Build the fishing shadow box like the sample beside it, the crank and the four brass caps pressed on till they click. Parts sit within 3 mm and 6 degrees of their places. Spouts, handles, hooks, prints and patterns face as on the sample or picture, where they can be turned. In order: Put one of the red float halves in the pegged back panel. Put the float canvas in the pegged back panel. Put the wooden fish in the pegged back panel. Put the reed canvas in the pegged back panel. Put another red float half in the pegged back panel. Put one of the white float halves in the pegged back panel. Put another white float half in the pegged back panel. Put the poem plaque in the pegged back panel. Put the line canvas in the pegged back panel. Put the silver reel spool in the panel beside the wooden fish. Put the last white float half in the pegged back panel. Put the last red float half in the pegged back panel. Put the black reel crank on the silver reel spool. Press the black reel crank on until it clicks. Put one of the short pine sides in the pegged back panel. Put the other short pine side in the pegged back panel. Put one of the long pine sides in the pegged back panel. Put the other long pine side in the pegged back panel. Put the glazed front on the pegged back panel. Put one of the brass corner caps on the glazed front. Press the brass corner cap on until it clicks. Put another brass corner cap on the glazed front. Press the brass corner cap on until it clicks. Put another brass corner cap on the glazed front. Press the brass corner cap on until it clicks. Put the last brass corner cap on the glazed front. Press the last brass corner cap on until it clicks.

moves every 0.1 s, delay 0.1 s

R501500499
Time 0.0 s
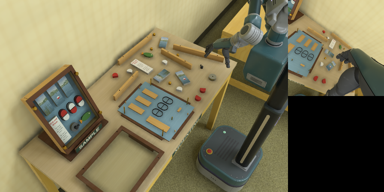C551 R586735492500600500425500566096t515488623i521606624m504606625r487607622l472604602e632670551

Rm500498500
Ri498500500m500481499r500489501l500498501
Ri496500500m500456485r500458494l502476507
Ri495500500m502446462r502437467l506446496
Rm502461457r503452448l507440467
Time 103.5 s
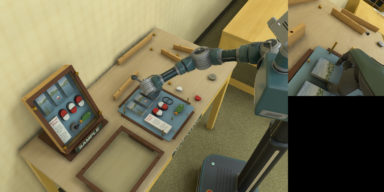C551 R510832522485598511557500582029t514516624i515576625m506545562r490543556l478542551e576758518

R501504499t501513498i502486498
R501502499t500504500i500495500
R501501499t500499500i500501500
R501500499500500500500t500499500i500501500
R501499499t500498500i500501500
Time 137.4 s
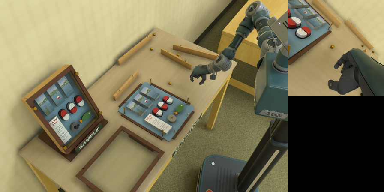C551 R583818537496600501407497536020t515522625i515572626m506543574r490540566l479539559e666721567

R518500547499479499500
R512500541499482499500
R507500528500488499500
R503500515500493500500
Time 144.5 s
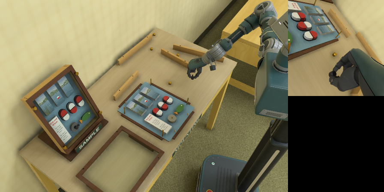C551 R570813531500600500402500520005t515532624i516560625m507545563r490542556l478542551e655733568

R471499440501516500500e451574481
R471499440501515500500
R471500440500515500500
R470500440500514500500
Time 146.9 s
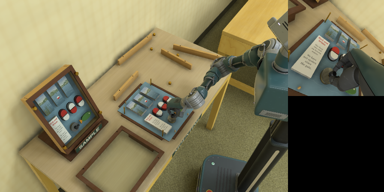C551 R539823475500600500421500561005t515532624i516560625m507545563r490542556l478542551e608783527

R500505499
R501506499
R501506499
R501505499
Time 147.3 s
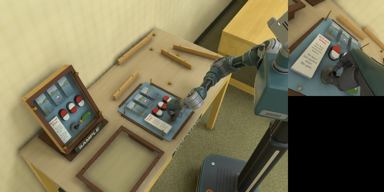C551 R540826475501600499421501561005t515532624i516560625m507545563r490542556l478542551e609784526

R500504499
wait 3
R501500499t501506499i501495499
R501499499t500501500i500500501
Rt500499500i500501500
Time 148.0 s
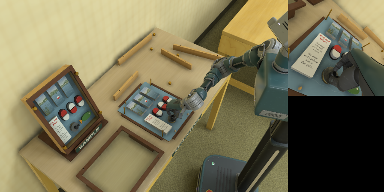C551 R539827475501600499421501561006t515532625i516561626m507545563r490542556l478542551e609784526

Rt500498500i500501499
Rt500498500i500502499
Rt500497500i500502500
Rt500496500i499505500m500499504r500500503l500499503
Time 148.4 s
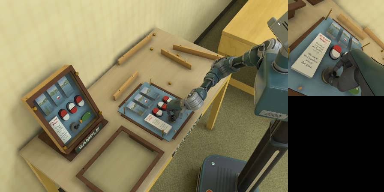C551 R539827475501600499421501561009t515529625i516563625m507545563r490542556l478542551e609784526

Rr500499503
R501494499m500499508r500498507l501498506
R502489498i500501500r500500504l501499503
R506487495501500501500m500501504r500500504
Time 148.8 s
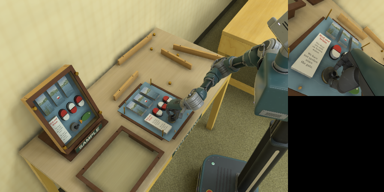C551 R540825475501600499421501562014t515526625i515568625m507543569r490541561l478540556e608784527

R511491492m500500502l500500502e498499499
R514495490m499500502r500500502
R512498492m499500502r500500502
R508500494m500500502l501500502
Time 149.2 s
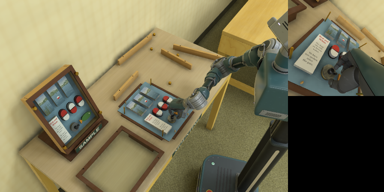C551 R543822472500600500421500562015t515526625i515568625m506543573r490541564l478540558e609784526

Rr500499501
Rr500499501
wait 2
R500502499
R500504499501500500500
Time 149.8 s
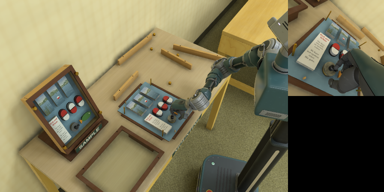C551 R545822472500600500421500561015t515526625i515568625m507543574r490540566l479539560e609784526

R500507499
R501509499
R502513499
R503516499i500502501
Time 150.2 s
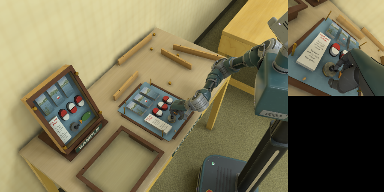C551 R544823472499600501421498562014t515526625i515566624m507543574r490540566l479539560e609785525

R504516498
Ri500504502
hold
Ri500505503
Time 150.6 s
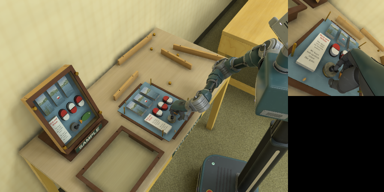C551 R544824472497600502421497562013t515526625i515566624m507543574r490540566l479539560e610785525

hold
R502505501499500497500t500496500i500510502
R501488505500501499500
R500477517501505500500i500510501e498491512
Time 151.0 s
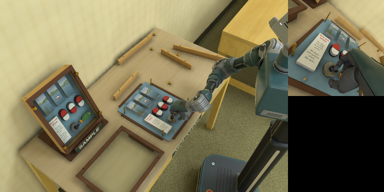C551 R545823472498600501421497562017t515524625i516568626m507543574r490540566l479539560e610785526

R501473533500510501500i500503500
R505482548500514500500i500497499
R507490557500518500500i500496499
R507496560500521499500e520489526
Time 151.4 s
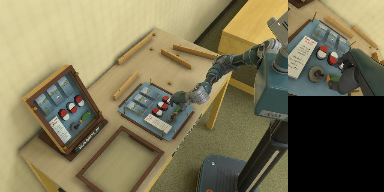C551 R545815487497600502431496572021t515522625i515574626m507543574r490540566l479539560e614781534

R505499561500523499500e519489523
R505499562500525499500e518489520
R506499561500526500500e518491517
R506499561500527500500e515491515
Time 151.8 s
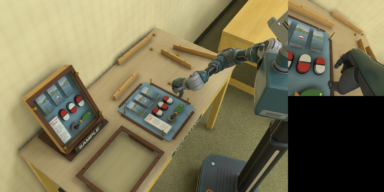C551 R547814512499600502458498591021t515522625i515572626m507543574r490540566l479539560e622777543

R506500561500527500500e512492513
R505500561500527500500e510492511
R506499562500528500500e507492509
R506498562500528500500e504492508
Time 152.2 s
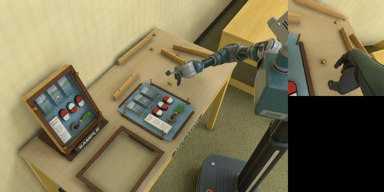C551 R550815537499600502494498600021t515522625i515572626m507543574r490540566l479539560e626773547

R506499561500527500500e501492507
R505499561500526500500e498492506
R505499561500525500500e495491506
R506500561500524500500
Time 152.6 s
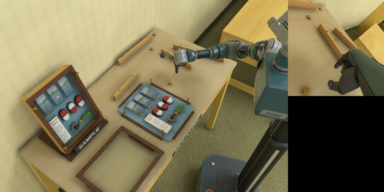C551 R552814562500600501532499595021t515522625i515572626m507543574r490540566l479539560e625770550

R506500561500522500500
R505502558500519501500
R505504552500516501500
R504509540501511500500
